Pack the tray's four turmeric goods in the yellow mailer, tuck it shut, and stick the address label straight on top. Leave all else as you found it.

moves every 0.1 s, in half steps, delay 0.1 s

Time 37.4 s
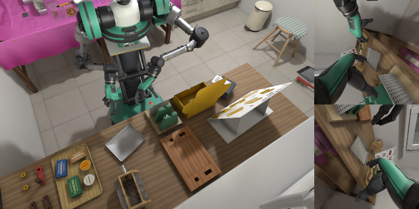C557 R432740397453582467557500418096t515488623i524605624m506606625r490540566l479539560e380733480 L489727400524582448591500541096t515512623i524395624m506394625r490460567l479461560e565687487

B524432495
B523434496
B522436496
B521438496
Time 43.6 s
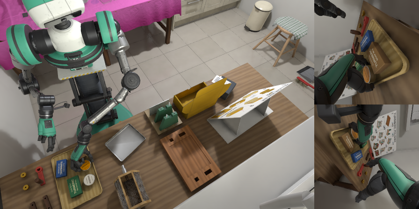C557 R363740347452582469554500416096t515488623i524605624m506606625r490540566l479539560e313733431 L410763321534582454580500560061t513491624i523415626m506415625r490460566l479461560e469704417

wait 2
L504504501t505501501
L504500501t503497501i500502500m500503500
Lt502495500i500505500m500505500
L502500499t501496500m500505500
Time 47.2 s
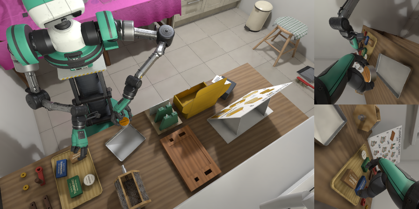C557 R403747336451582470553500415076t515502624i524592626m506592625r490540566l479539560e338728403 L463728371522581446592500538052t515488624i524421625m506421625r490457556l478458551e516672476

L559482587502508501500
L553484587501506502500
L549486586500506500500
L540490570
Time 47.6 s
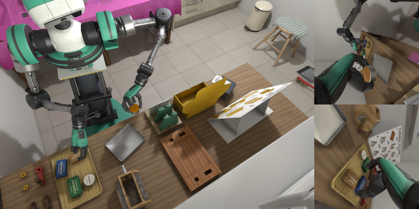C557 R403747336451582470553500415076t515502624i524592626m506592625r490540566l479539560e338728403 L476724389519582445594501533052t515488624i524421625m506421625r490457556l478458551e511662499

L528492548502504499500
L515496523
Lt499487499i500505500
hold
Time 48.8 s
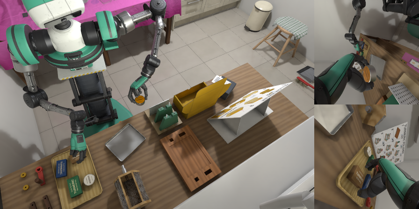C557 R398757335451582469553500415076t515502624i524592626m506592625r490540566l479539560e333730406 L482722400518582446595500530052t513487624i524420626m506421626r490457556l478458551e505657511

R498532499 Lt502487498i499506499
R498528501
R500520500
R500512500
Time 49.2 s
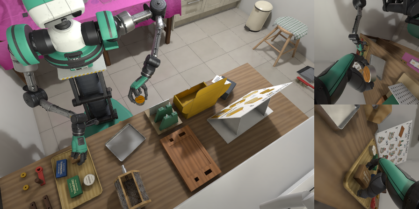C557 R397764334451582469553499415076t515502624i523592626m506592625r490540566l479539560e332731408 L482722400517582446595500530052t514487624i524421625m506421626r490457556l478458551e505657511

R498510501502500501500 L500500500
Ri503501500
Ri503501499
R498508499t500499500i504501499
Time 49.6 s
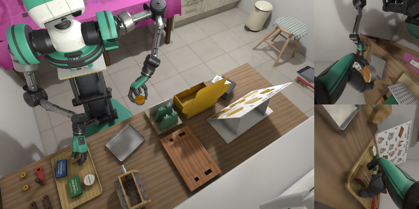C557 R398764334452582468553498415075t515502624i521592626m506592625r490540566l479539560e332731408 L482722401517582445595500530052t514487624i524420625m506421626r490457556l478458551e505657511

R498502499
R498496501t500503500i503496500m500497500
R500496500t500505500i501492501m500495500
hold
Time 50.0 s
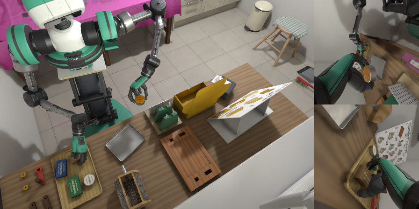C557 R397764334452582469553499415073t515503624i524591625m506591625r490540566l479539560e332731408 L482722401518582446595500530052t514487624i524420625m506421626r490457556l478458551e505657511

Rt500505500i500493501m500495500
Rt500504500i500495500m500495500
Rt500504500i500496500m500495500
Rt500504500i500496500m500495500
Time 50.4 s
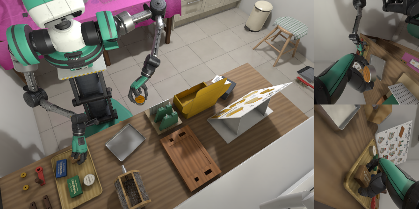C557 R397764334451582469553500415061t515509624i523584625m506585625r490540566l479539560e332731408 L482722401518582445595500530052t514487624i524420625m506421626r490457556l478458551e505657511

Rt500504500i500495500m500495500
Rt500504500m500495500
Rt500504500i501495500m500495500
Rt500504500i501495500m500495500
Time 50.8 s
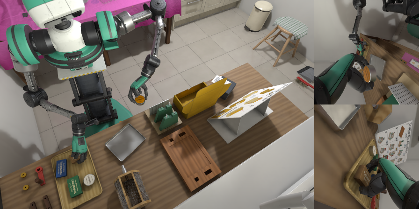C557 R397764334451582469553500415051t515513624i523580625m506579625r490540566l479539560e332731408 L482722401518582445595500530052t514487624i524420625m506421626r490457556l478458551e505657511

Rt500504500m500495500
Rt500499500i500495500m500500499
Ri500495500
Ri500495500m500501500
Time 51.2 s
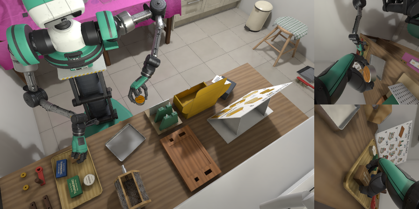C557 R397764334451582469553500415048t515514625i524577626m506577625r490540566l479539560e332731408 L482722401518582445595500530052t514487624i524420625m506421626r490457556l478458551e505657511

Rt500503500i500499500m500499500
Rt500509499i500498499m500496499r500500499l500500499 Lt500487499
Rt501513499i500496499m500494499r500500497l501500497
Rt501513498i500495499
Ri500493499m500494499r500500497
Rr500500497l501500497
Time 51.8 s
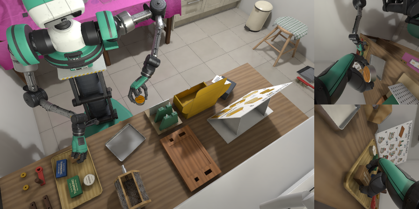C557 R397764334451582469553500415046t515516624i523576625m506576625r490540564l479539557e332731408 L482722401518582445595500530052t514487624i524421625m506421626r490457556l478458551e505657511

Rt500511499m500493499
Rr500500497
R500498500r500500497l500500498
R500484500
R500464500500498500500
R505434503500494500500t500513498m499495498r500501498l500501498
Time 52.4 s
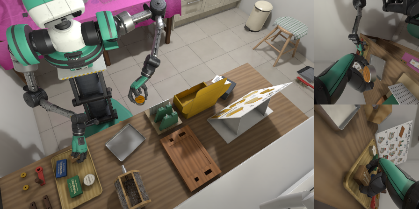C557 R397763334451582469553500415046t515515624i524576625m507576625r490540559l479539553e332731408 L482722401517582446595500530052t514487624i524421625m506421626r490457556l478458551e505657511

R508416508500488500500
R516422514500478500500e490488480
R524440518500468500500
R524456520501464502500t501512498m500494499r500501499l500501499
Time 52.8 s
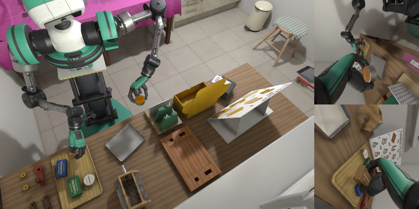C557 R400748336455582465561500421045t515515624i524576625m506576625r490540557l479540552e331729404 L482722401517582445595500530052t514487624i524421625m506421626r490457556l478458551e505657511

R524460520500464500500
R526460520500466500500
R526460520500466500500r499502499
R524462520500464500500
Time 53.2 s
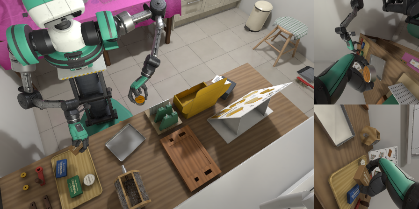C557 R405738340465582454580500440045t515515624i524576625m506576625r490541556l478541551e328727402 L482722401518582446595500530052t514487624i524421625m506421626r490457556l478458551e505657511

R524462518500464500500
R524462518502466499500
R524462518502466499500
R524460518500464500500
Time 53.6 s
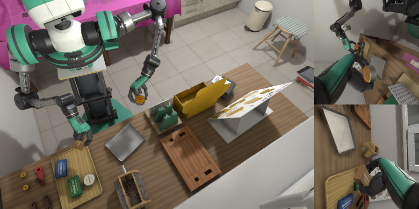C557 R411730344478582446593500463045t515515624i524576625m506576625r490543556l478541551e326725399 L482722401518582446595500530052t514487624i524421625m506421626r490457556l478458551e505657511

R524460518500464500500
R524462518502464499500
R524462518502466499500
R524460518500466500500
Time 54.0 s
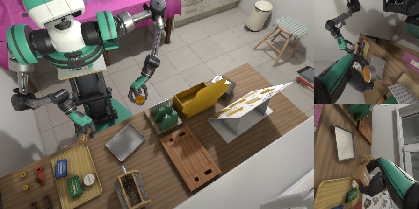C557 R417722348494582443599500489045t515515624i524576625m506576625r490543556l478541551e325721394 L482722401518582446595500530052t514487624i524421625m506421626r490457556l478458551e505657511

R526462518500464500500
R525462516500464500500
R523462516502468499500
R518468514502474499500
